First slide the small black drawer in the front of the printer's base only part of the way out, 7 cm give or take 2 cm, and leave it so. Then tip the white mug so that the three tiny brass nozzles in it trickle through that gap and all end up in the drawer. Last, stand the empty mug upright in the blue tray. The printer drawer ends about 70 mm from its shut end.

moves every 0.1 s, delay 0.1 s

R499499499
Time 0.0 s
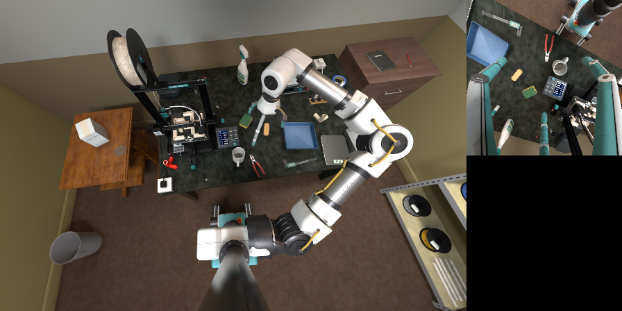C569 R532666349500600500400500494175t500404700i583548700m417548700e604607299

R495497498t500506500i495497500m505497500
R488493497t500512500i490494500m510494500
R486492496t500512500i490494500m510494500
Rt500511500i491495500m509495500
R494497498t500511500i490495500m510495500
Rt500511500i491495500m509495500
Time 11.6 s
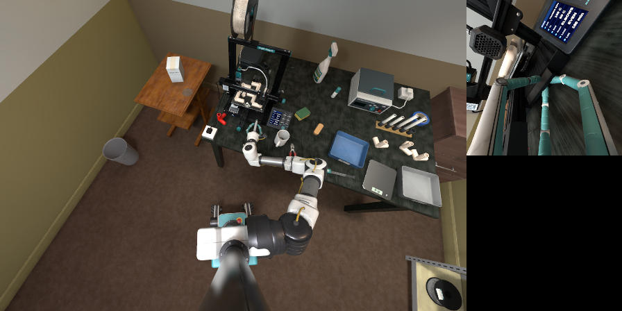C569 R539751409522534591492594467016t500485699i510509699m489510699e600697305

R498498495
R496498491
R494498484
R491498477
R488497470
R487497467m504495499
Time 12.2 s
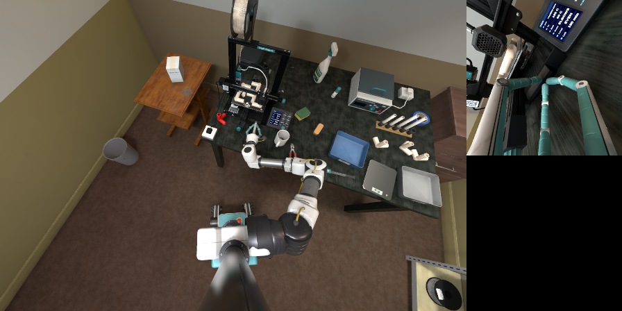C569 R538751404522534591492594467004t500491698i506505698m495505697e600698304

R489500469t500503499i496497498m504498499
R490500473t500504499i494497498m506497499
R492499478t500497502i502501502m498502502
R494499484t500506499i490495497m510495497
Rt500498502i503502502m496503502
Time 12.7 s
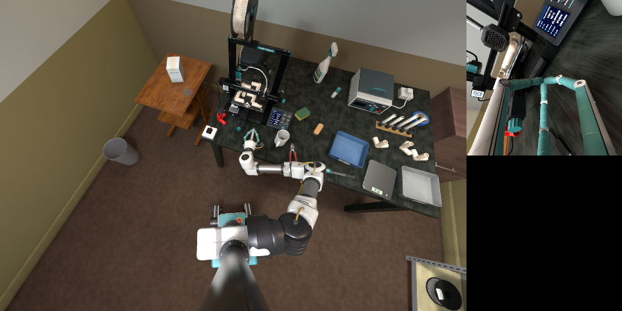C569 R534751393522534591492594467002t500491698i506503698m495503698e601701302

R498499495
hold
hold
Ri501501500
R500499500t500496500i504503500m497502500
R500499502501500500500t500490500i508505500m492505500
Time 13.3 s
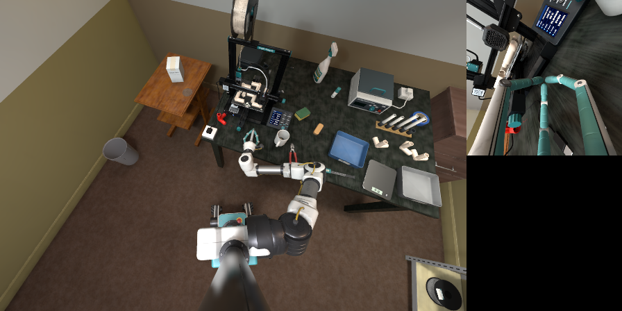C569 R533751392522534591492594467007t500490700i508505700m491505700e600702302

R502499505501501499500t500485500i512507500m488507500
R503499508502501499500t500486500i513507500m487507500
R504500511503502499500
R505500513504502499500
R505500516505502499500i501501500
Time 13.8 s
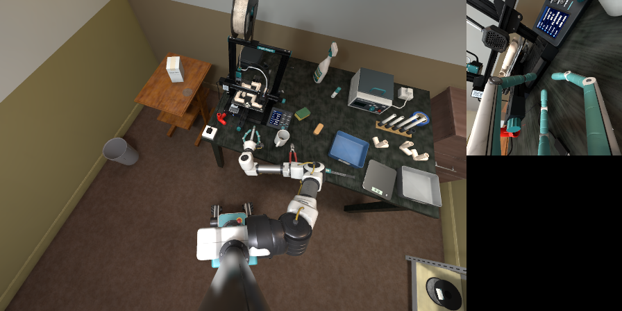C569 R535751394523532592492595469042t500473700i524513700m477513700e600702302

R506501518505503499500
R506501518505503499500
R506500517504502499500
R506499516503501499500
R505499514502501499500
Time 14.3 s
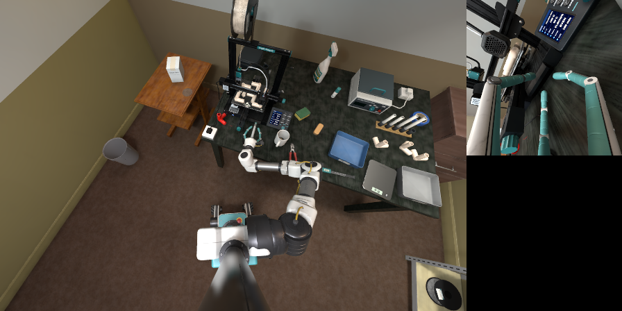C569 R538752401527526593492597475044t500472700i525514700m475514700e597703303

R504499512
R503499510
R503498510
R503498510
R503498509
